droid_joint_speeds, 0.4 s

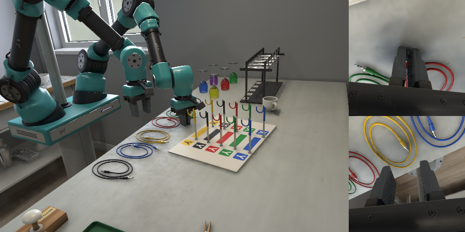R joints -18 38 113 -31 39 64, 577 -120 116, 0 0 -100, -34 -94 0, 40. L joints -18 56 96 -31 39 12, 659 51 13, -1 0 -100, -53 -85 0, 8. Camera 1168 -843 463, -49 79 -38, 86 50 -9

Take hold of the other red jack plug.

[-0.19, 0.16, -0.06, 0.02, -0.04, 0.20, 0.58, 0.02, -0.16, -0.05, 0.05, 0.09, 0.21, 1.00]
